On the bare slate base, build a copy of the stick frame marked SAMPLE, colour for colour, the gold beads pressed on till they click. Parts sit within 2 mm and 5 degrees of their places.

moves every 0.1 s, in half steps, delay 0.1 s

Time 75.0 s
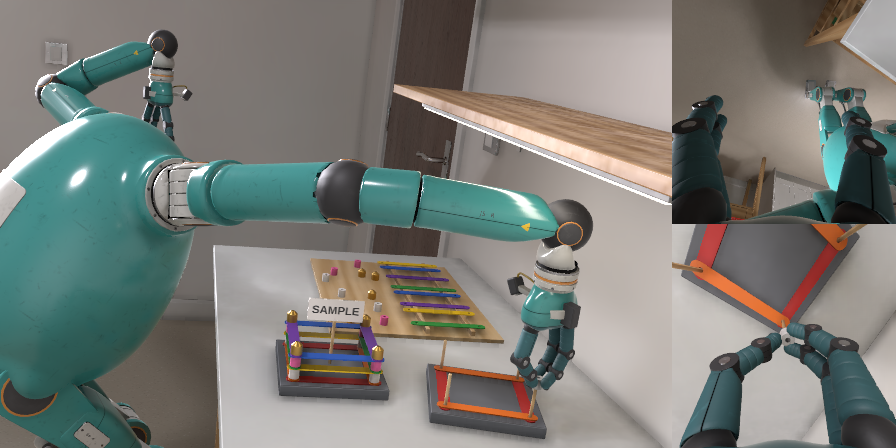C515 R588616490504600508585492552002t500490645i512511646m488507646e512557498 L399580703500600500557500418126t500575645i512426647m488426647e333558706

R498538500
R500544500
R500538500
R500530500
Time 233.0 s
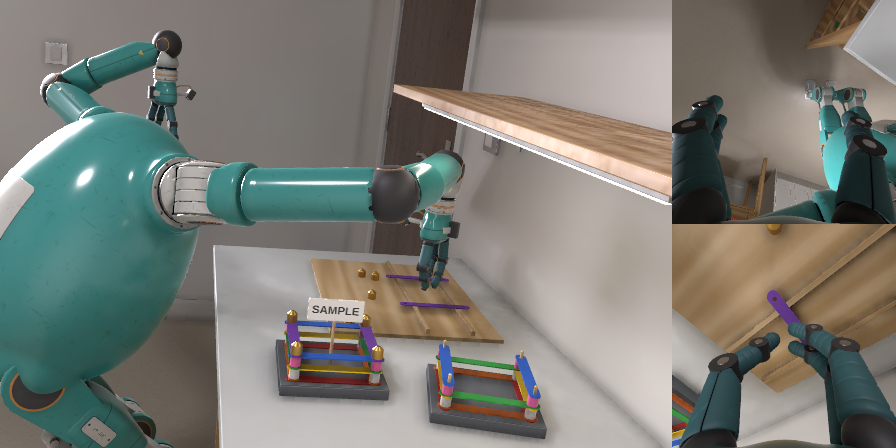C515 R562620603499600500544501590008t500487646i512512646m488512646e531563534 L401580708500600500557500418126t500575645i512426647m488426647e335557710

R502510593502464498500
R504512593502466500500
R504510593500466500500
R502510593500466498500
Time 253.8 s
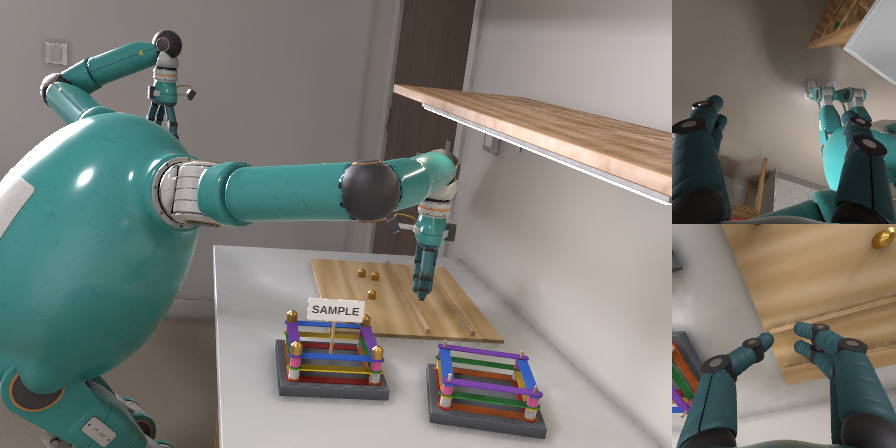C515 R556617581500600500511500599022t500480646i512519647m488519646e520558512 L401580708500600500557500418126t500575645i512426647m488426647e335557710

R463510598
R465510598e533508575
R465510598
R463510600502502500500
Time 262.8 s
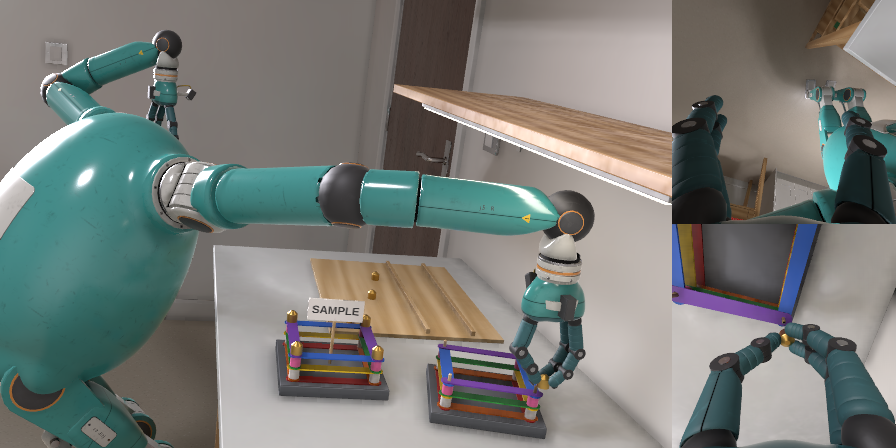C515 R589614489505600501598495521005t500489645i512509646m488513647e513559502 L401580708500600500557500418126t500575645i512426647m488426647e335557711

R494504517
R497506508
R500510502500500498500
R500512500
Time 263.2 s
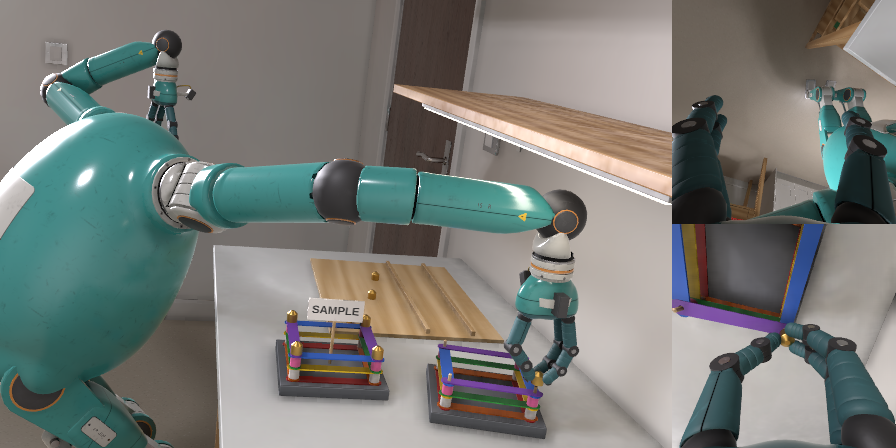C515 R588615491505600501598495520005t500489645i512509646m488513647e511557501 L401580708500600500557500418126t500575645i512426647m488426647e335557711

R498512500
R500512500
R500512500
R500512500
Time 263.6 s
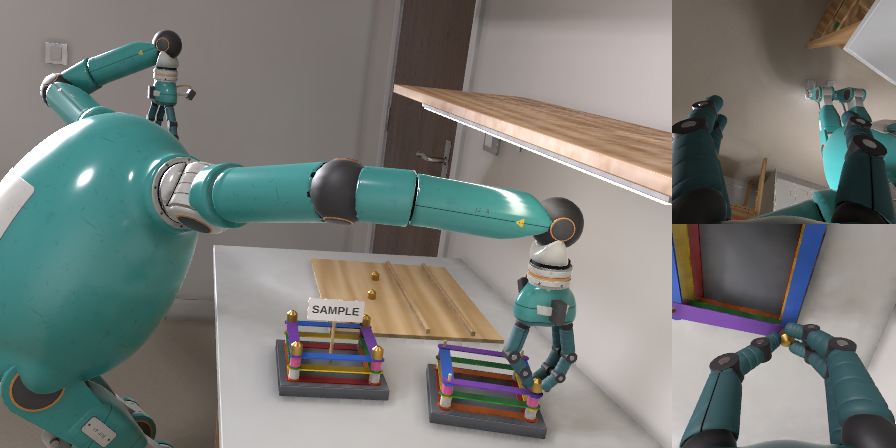C515 R588617491506600501598494520005t500489645i512509646m488513647e510557500 L401580708500600500557500418126t500575645i512426647m488426647e335557710

R500514500t500514494i500492497m500484493
R500518500t500516492i500490496m500483492
R502522502t500518491i500489495m500481491
Rt500519490i500488495
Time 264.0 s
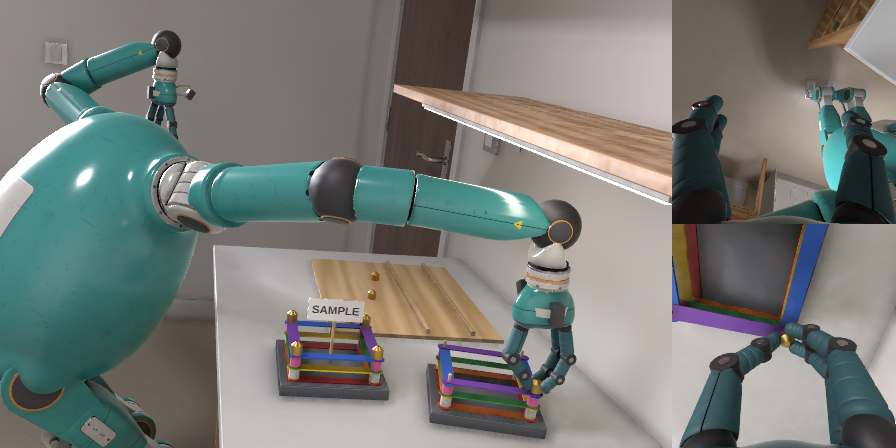C515 R588618491506600501598493520005t500489645i512509646m488513646e510557500 L400580708500600500557500418126t500575645i512426647m488426647e335557710

Rt500520490i500487494m500483493
R502514500
R502508500
R502502500
R502498500
R502498500
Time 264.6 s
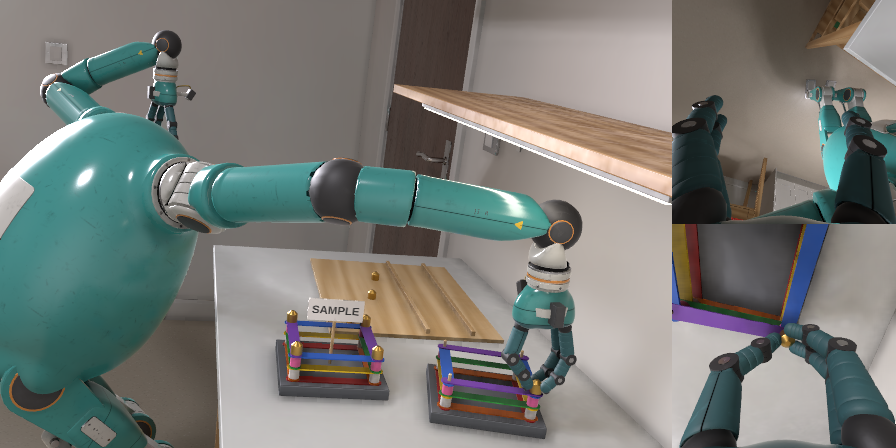C515 R588618491506600501598494520004t500489645i512508645m488513646e510557500 L401580708500600500557500418126t500575645i512426647m488426647e335557710

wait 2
Rt500510496i500494498m500491497
R502498500t500501500i500501500m500499500
Rt500499500i500502500m500501500
Rt500498500i500503500m500503500
Rt500497499i500504499m500504499
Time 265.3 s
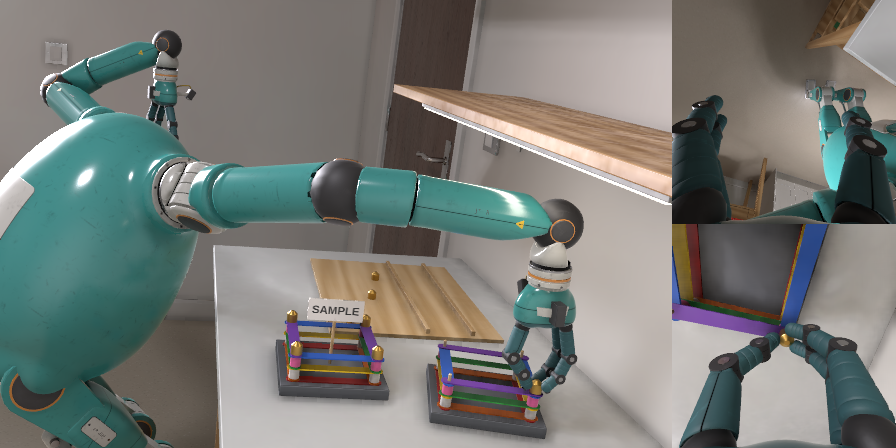C515 R588618491505600501598494521007t500487646i512510646m488514647e510557500 L401580708500600500557500418126t500575645i512426647m488426647e335557711

Rt500495499i500507500m500506499
Rt500494500i500508501m500504500
hold
Rt500498500i500503501
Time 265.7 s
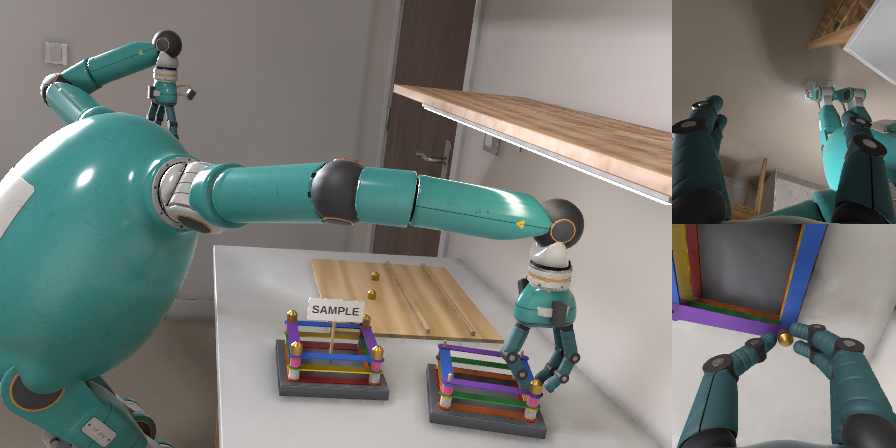C515 R588618491506600501598494521018t500482645i512516645m488519646e510557500 L401580708500600500557500418126t500575645i512426647m488426647e335557711

hold
hold
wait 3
R500492500
R500478500
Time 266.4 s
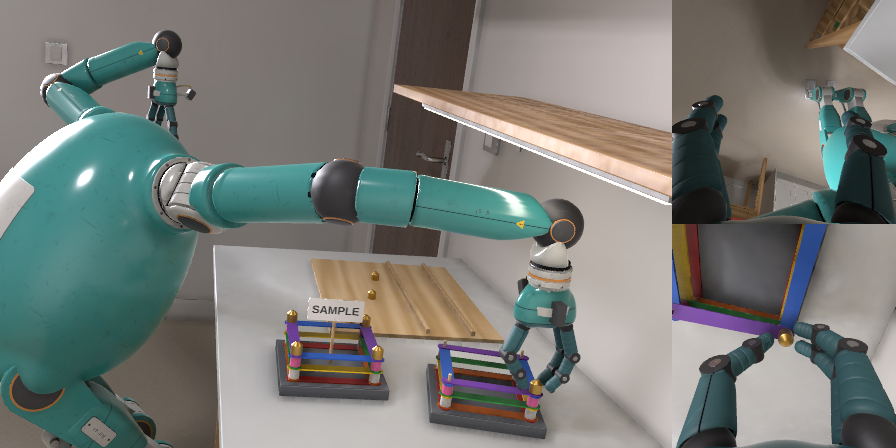C515 R588617491505600501598494521022t500480645i512519646m488520646e510557500 L401580708500600500557500418126t500575645i512426647m488426647e335557710

R497468510
R490464527
R481474552
R474492577500500502500
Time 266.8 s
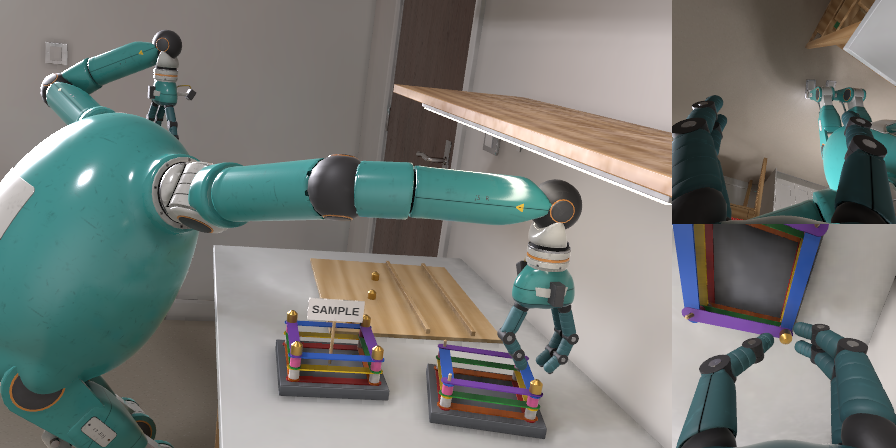C515 R587611496506600501598494520022t500480645i512519646m488520646e509556499 L401580708500600500557500418126t500575645i512426647m488426647e335557711

R468506595500500502500
R467508601
R465506598500502502500
R467506599
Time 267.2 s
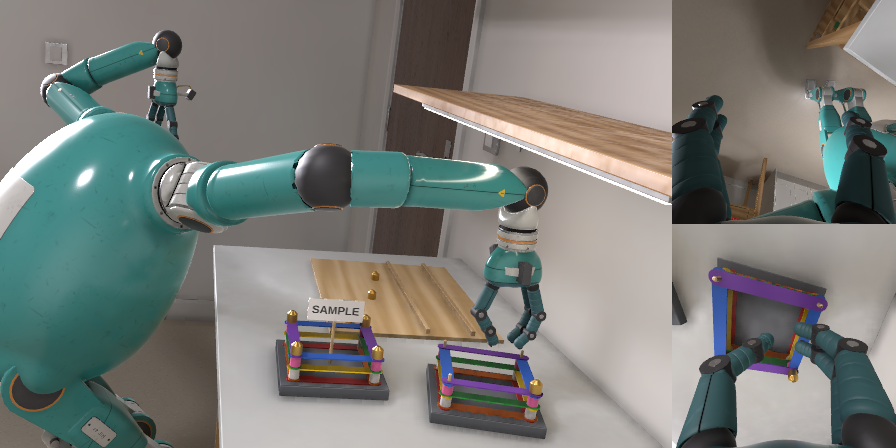C515 R580611516505600501598495520022t500480645i512519646m488520646e504552497 L401580708500600500557500418126t500575645i512426647m488426647e335557711

R467506599
R467506599502500502500
R467508599
R467510597
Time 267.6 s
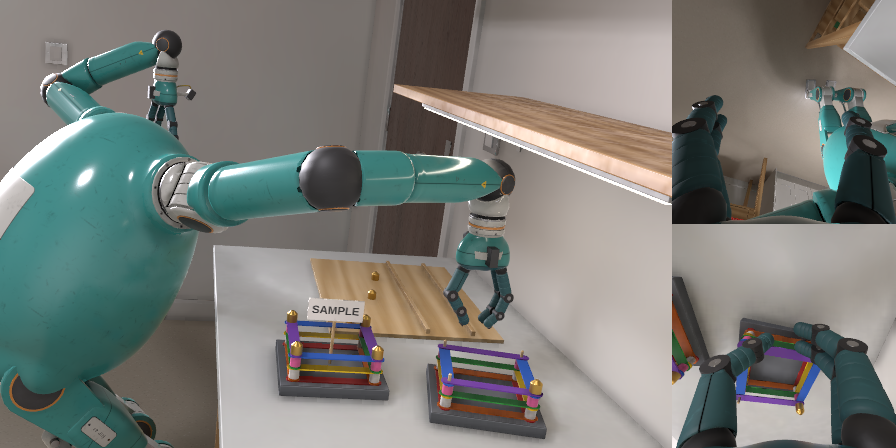C515 R573612538504600501598496520022t500480645i512519646m488520646e506552498 L401580708500600500557500418126t500575645i512426647m488426647e335557711

R467512599
R467512599500500502500
R467510597
R467510599502502502500e539520541
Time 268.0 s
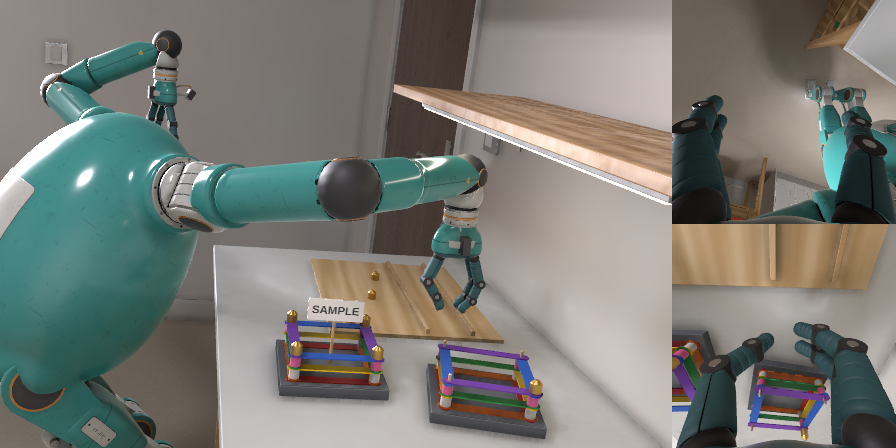C515 R566615560503600500598497520022t500480645i512519646m488520646e512556503 L401580708500600500557500418126t500575645i512426647m488426647e335557711

R469510599e540514549
R469510599
R467510599
R467510599500500502500
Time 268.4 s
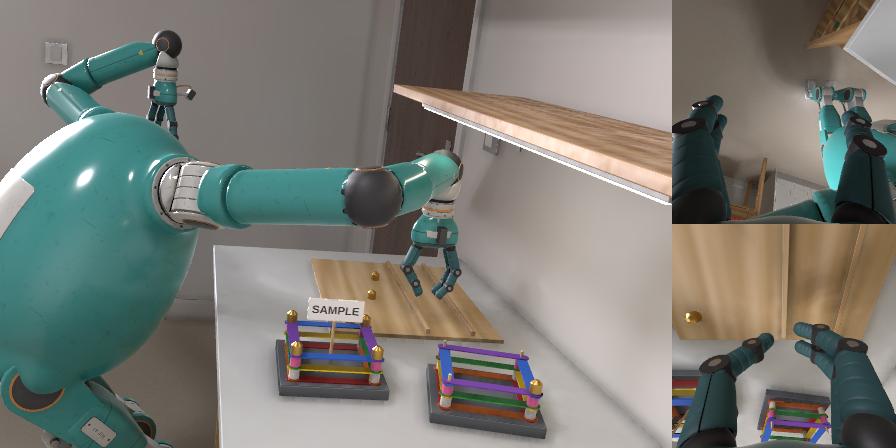C515 R559617582502600500598498519022t500480645i512519646m488520646e521561513 L401580708500600500557500418126t500575645i512426647m488426647e335557711

R467510599
R467510599
R469508597
R469510597502502502500e524516584
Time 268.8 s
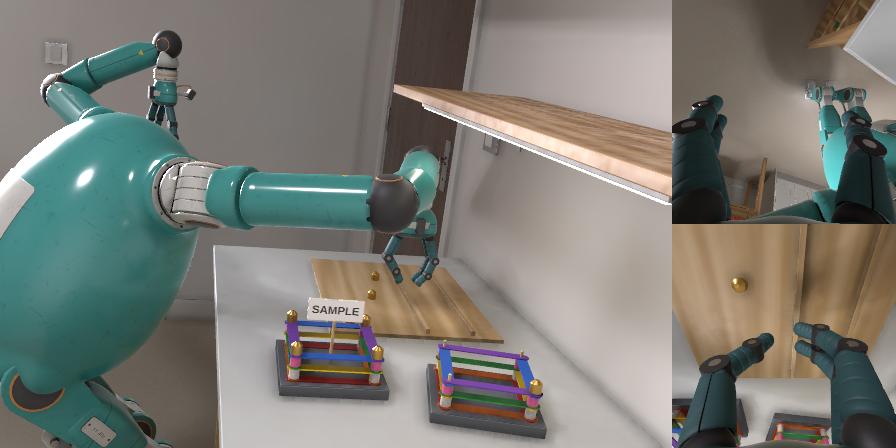C515 R551619604501600500598499519022t500480645i512519646m488520646e530566529 L401580708500600500557500418126t500575645i512426647m488426647e335557711

R467510597e517510585
R467510599e513512590
R470510595e507512590
R470510591e501510587
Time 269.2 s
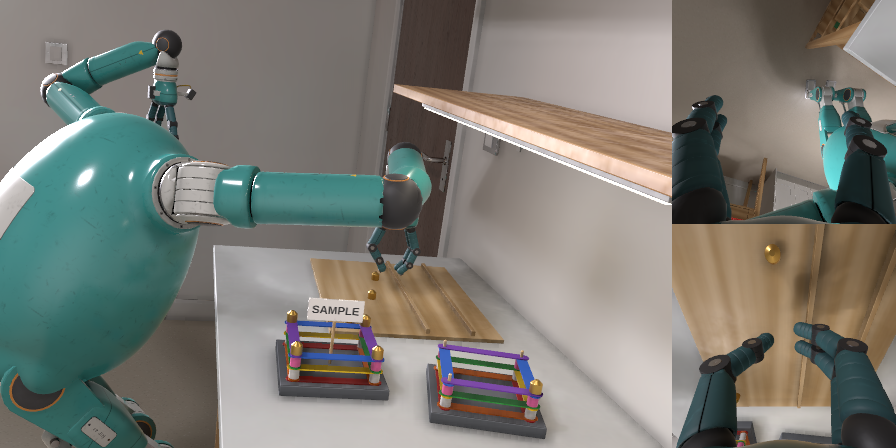C515 R544621626500600500598500518022t500480645i512519646m488520646e534569549 L401580708500600500557500418126t500575645i512426647m488426647e335557711

R474506579502500502500
R480506560
R487504539
R493502521
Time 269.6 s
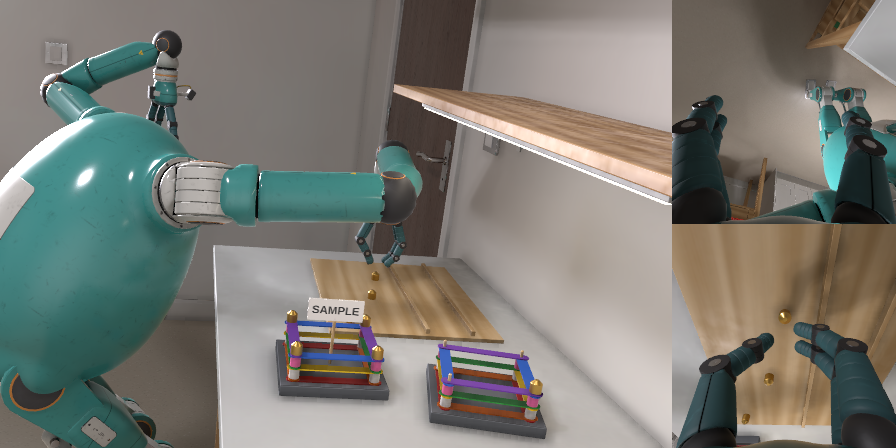C515 R539623642499600500598501518022t500480645i512519646m488520646e534571566 L401580708500600500557500418126t500575645i512426647m488426647e335557710

hold
R500500502
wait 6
R500502500
hold
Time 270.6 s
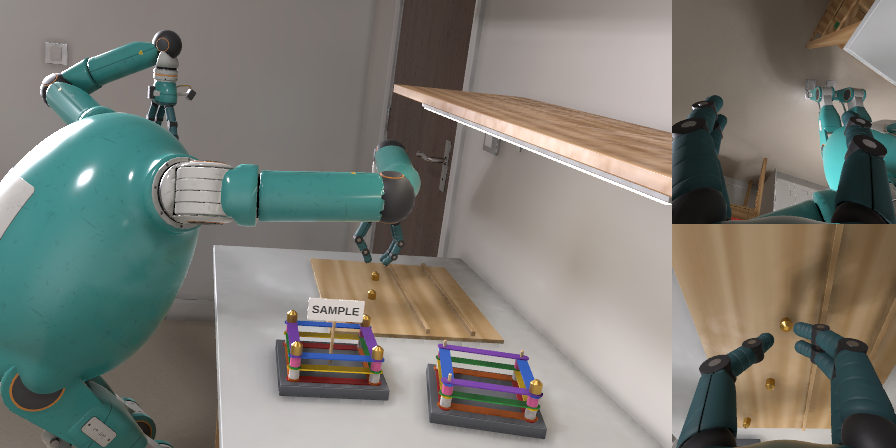C515 R538623644499600500598501518022t500480645i512519646m488520646e534572568 L401580708500600500557500418126t500575645i512426647m488426647e335557710

hold
hold
R498512500
R498524502
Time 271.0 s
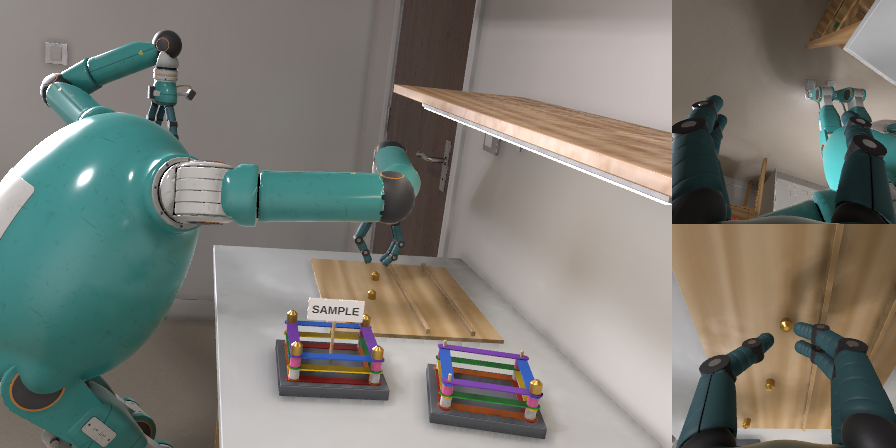C515 R538623644499600501598501518022t500480645i512519646m488520646e534572568 L401580708500600500557500418126t500575645i512426647m488426647e335557710

R498532502
R500534502
R500528500
R500518500
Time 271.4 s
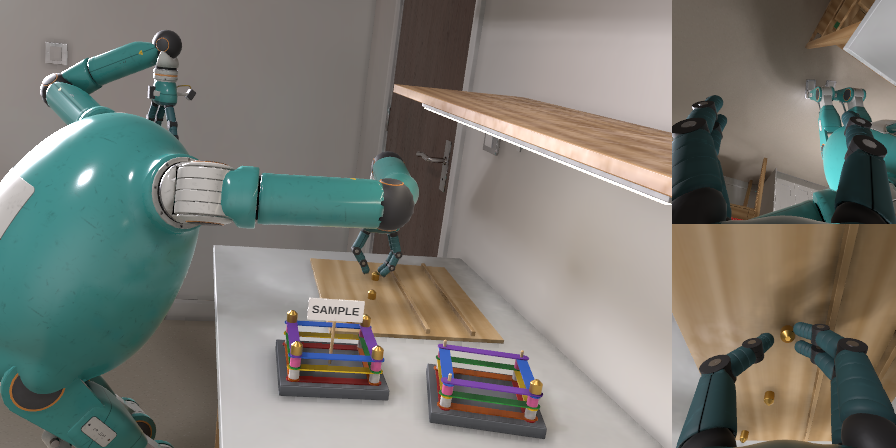C515 R538630644499600500598501518022t500480645i512519646m488520646e534575568 L401580708500600500557500418126t500575645i512426647m488426647e335557710

R500510500500502500500
hold
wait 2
Rt500504500i500496500m500495500
hold
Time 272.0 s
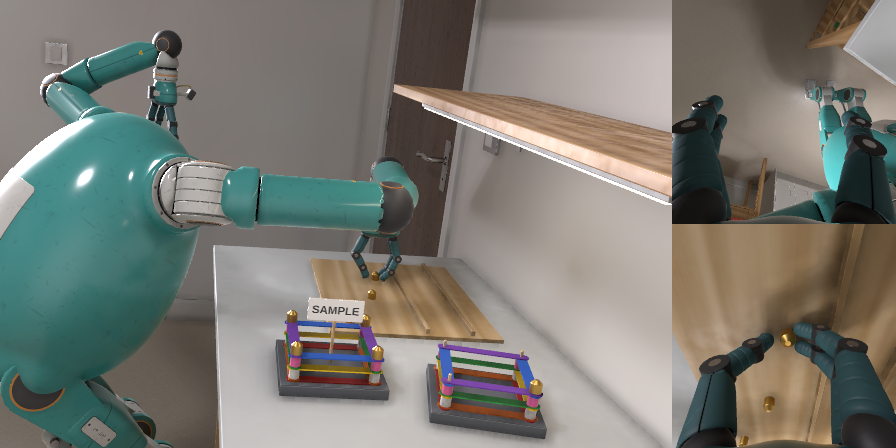C515 R538632644499600500599501517022t500480645i512519646m488520646e534577568 L401580708500600500557500418126t500575645i512426647m488426647e335557710

Ri500496500m500495500
Rt500504500i500496500m500495500
Ri500496500m500495500
Rt500504500i500496500m500495500
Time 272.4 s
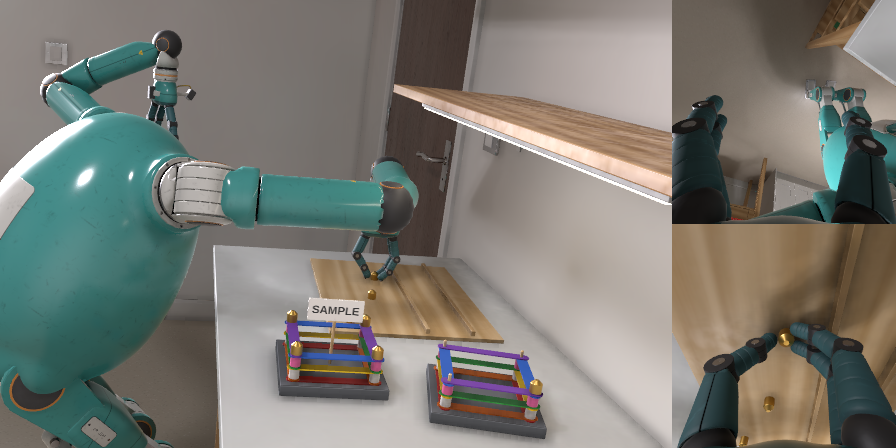C515 R538632644499600500599501517013t500484645i512514646m488514647e534577568 L401580708500600500557500418126t500575645i512426647m488426647e335557710

Rt500499500i500498500m500499500
Rt500507497i500495498m500494497
R500500500t500515493i500489495m500489495
Rt500521490i500485493m500484493
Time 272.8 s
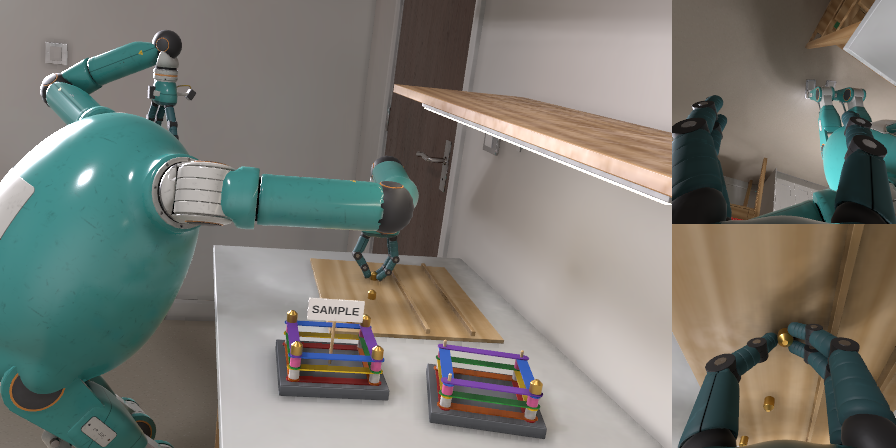C515 R538632644499600500599501517009t500486645i512512646m488512646e534577568 L401580708500600500557500418126t500575645i512426647m488426647e335557710

R500492500
R500478500
R501460494i500485494
R504442484m500484493
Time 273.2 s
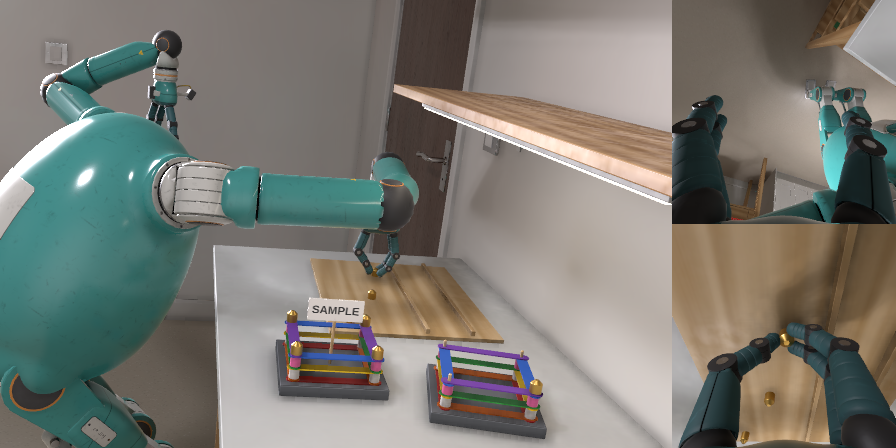C515 R538629644499600500599501517006t500488644i512511646m488511646e534576568 L401580708500600500557500418126t500575645i512426647m488426647e335557710

R509448461e504468466
R516470425e505474426
R521488402500500498500
R521494396
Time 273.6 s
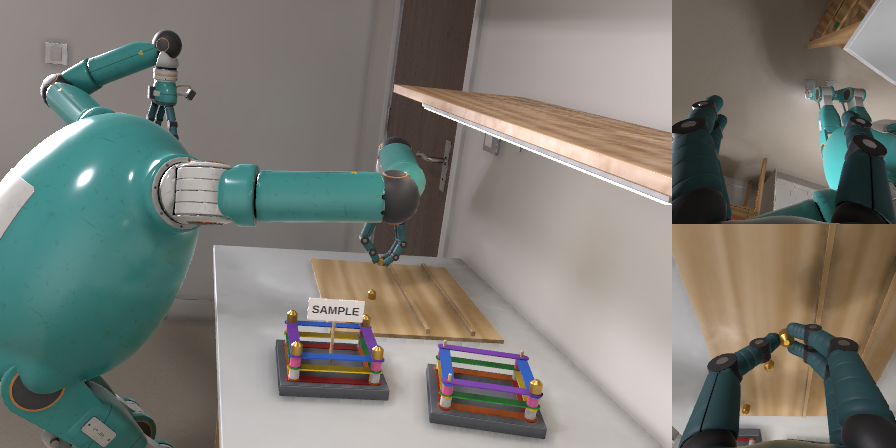C515 R541619632500600501599500517006t500488644i512511646m488511646e534570559 L401580708500600500557500418126t500575645i512426647m488426647e335557711

R521498396498500500500
R519494396
R517494395
R520494394
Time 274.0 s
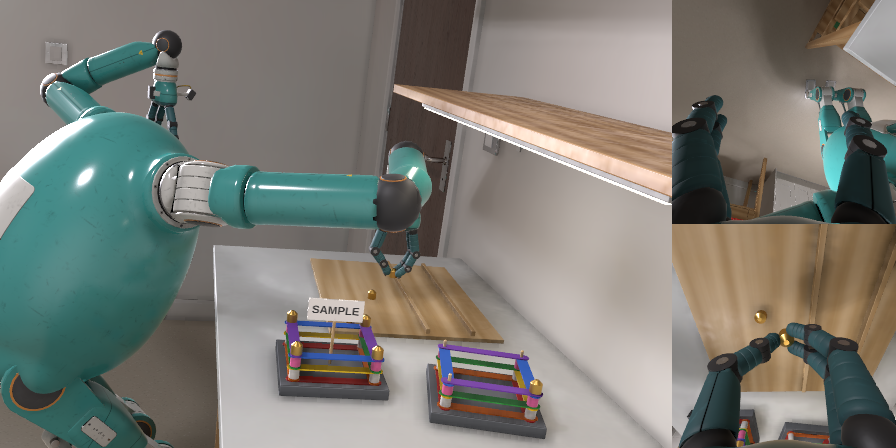C515 R545618609501600501599499517005t500488644i512511646m488511646e532567537 L401580708500600500557500418126t500575645i512426647m488426647e334557710

R518494393
R517494395498500498500
R515494397
R515494397
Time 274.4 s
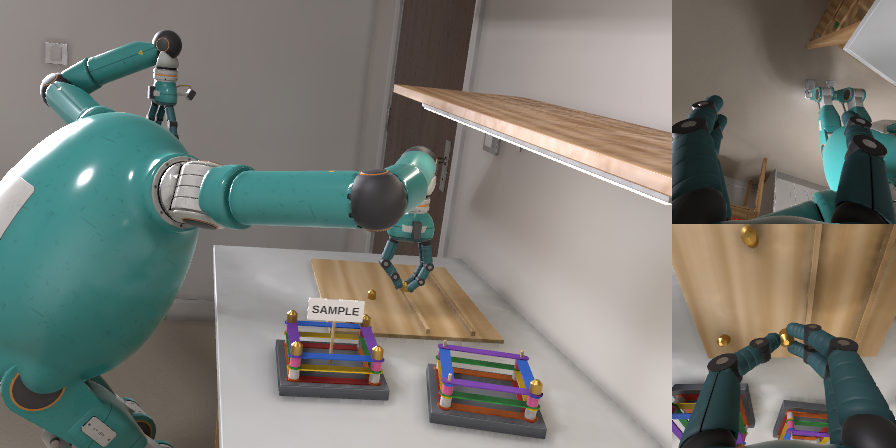C515 R549617585502600501599498517005t500488644i512511646m488511646e523562516 L401580708500600500557500418126t500575645i512426647m488426647e334557710

R516490393
R513488395
R513488397
R513488395e433468453
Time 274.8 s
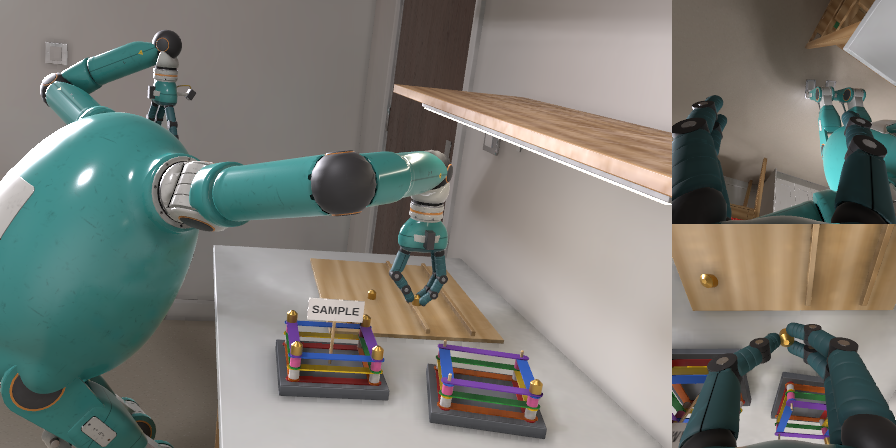C515 R552615562502600501599498517005t500488644i512511646m488511646e510554501 L401580708500600500557500418126t500575645i512426647m488426647e334557710

R511488397e437474460
R511486397500500498500e440476466
R511490397
R509496396
